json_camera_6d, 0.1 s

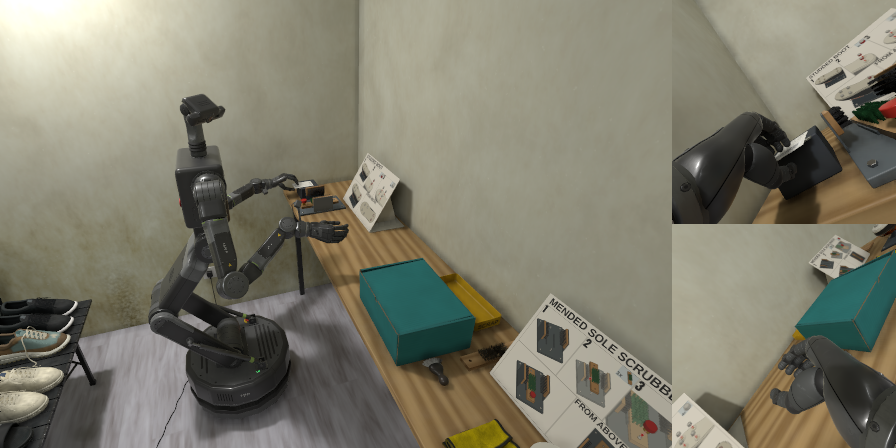R 22 5 1574, 70 -16 69, 70 33 -63, 31, tips 15 24 125, 21 70 126, 4 69 125, -13 70 122, -27 72 109. L -242 -222 2278, 77 37 51, -54 81 22, 25, tips 15 -27 124, 21 -67 125, 4 -67 125, -12 -68 122, -27 -70 109. Base. Camera 1762, -2 -88 -48
{"right": {"position": [0.022, 0.005, 1.574], "rotation": [0.127, -0.930, -0.344, 0.700, 0.330, -0.634], "gripper": 0.031, "thumb": [0.015, 0.024, 0.125], "index": [0.021, 0.070, 0.126], "middle": [0.004, 0.069, 0.125], "ring": [-0.013, 0.070, 0.122], "little": [-0.027, 0.072, 0.109]}, "left": {"position": [-0.242, -0.222, 2.278], "rotation": [0.336, 0.444, -0.831, -0.538, 0.814, 0.218], "gripper": 0.025, "thumb": [0.015, -0.027, 0.124], "index": [0.021, -0.067, 0.125], "middle": [0.004, -0.067, 0.125], "ring": [-0.012, -0.068, 0.122], "little": [-0.027, -0.070, 0.109]}, "base": [0.000, 0.000, 0.000]}

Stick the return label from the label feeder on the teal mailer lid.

{"right": {"position": [0.022, 0.005, 1.574], "rotation": [0.127, -0.931, -0.343, 0.700, 0.330, -0.634], "gripper": 0.030, "thumb": [0.016, 0.023, 0.124], "index": [0.021, 0.070, 0.126], "middle": [0.004, 0.070, 0.125], "ring": [-0.013, 0.070, 0.122], "little": [-0.027, 0.072, 0.109]}, "left": {"position": [-0.242, -0.221, 2.278], "rotation": [0.336, 0.443, -0.831, -0.538, 0.815, 0.217], "gripper": 0.018, "thumb": [0.015, -0.031, 0.124], "index": [0.021, -0.062, 0.125], "middle": [0.004, -0.062, 0.125], "ring": [-0.012, -0.062, 0.122], "little": [-0.027, -0.065, 0.109]}, "base": [0.000, 0.000, 0.000]}
